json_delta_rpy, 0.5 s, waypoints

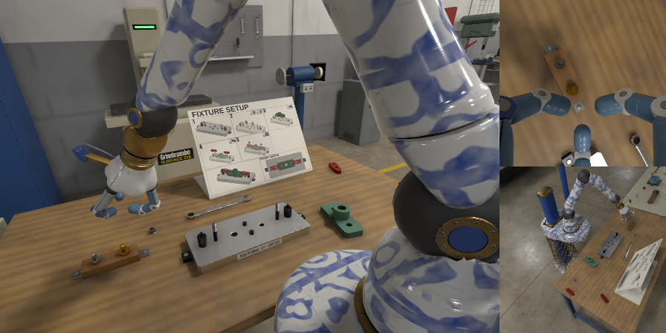R 483 342 154, 44 35 -82, 61 -79 -1, 28, tips 0 -22 133, 19 11 132, -19 11 132. Base. Camera -61 296 449, 83 -39 -41, -44 -90 -4

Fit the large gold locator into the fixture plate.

{"arm": {"position": {"x": 24.9, "y": 29.3, "z": -69.0}, "rotation": {"roll": -20.1, "pitch": 24.9, "yaw": -4.0}, "thumb": {"thumb_x": 0.0, "thumb_y": 0.2, "thumb_z": -0.1}, "index": {"index_x": -0.4, "index_y": 0.4, "index_z": 0.2}, "middle": {"middle_x": 0.4, "middle_y": 0.4, "middle_z": 0.2}}, "base": {"forward": 0.1, "left": -0.1, "turn_left": 0.0}}
